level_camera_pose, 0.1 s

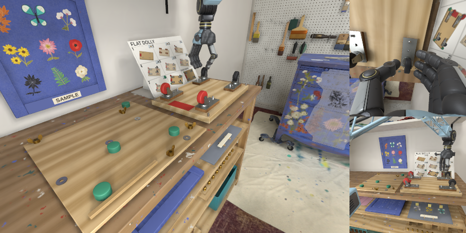R 150 194 944, -3 100 -2, -82 -1 57, 36, tips 0 -31 176, 30 29 178, 0 28 178, -30 29 178. Base. Camera 321, -2 48 88, 100 4 0
R537549486497600498418499557036t500500500i500500500m500500500r500500500 B500500500

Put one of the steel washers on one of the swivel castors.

R531548477498600498418499557036r500501500
